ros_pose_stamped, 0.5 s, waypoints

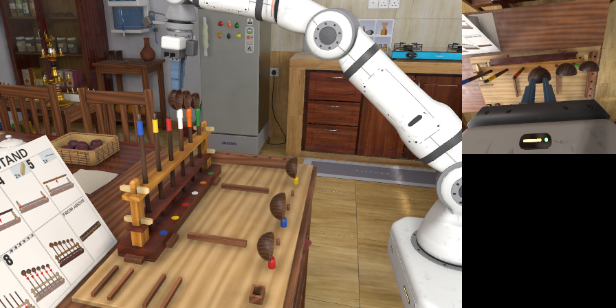R 711 -170 347, 10 -1 -99, -9 -100 0, 15. Base. Camera 393 785 542, 17 -92 -36, -98 -18 -1
pose: {position: {x: 0.7115, y: -0.1701, z: 0.3470}, orientation: {x: 0.998, y: -0.045, z: 0.051, w: 0.000}}
gripper: {position: 0.0151}
base: {forward: 0.0000, left: 0.0000, turn_left: 0.000}

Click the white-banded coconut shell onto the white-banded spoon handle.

pose: {position: {x: 0.6922, y: -0.1483, z: 0.3570}, orientation: {x: 0.998, y: -0.045, z: 0.038, w: -0.002}}
gripper: {position: 0.0551}
base: {forward: 0.0000, left: 0.0000, turn_left: 0.001}
